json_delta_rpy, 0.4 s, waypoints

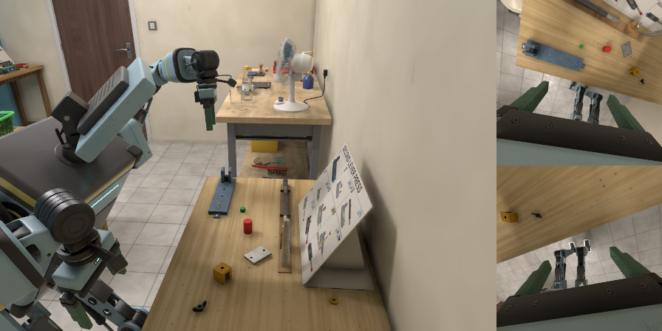R 364 -267 212, 0 19 -98, 0 -98 -19, 110. L 344 412 326, 10 -15 -98, 26 -95 17, 110. Base. Camera 770 -704 732, -23 87 -43, 97 25 -1

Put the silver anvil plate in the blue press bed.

{"right": {"position": {"x": 0.0, "y": 0.0, "z": -0.4}, "rotation": {"roll": -0.1, "pitch": 0.0, "yaw": 0.0}}, "left": {"position": {"x": -12.2, "y": 19.3, "z": -30.4}, "rotation": {"roll": -6.8, "pitch": -0.6, "yaw": 4.6}}}
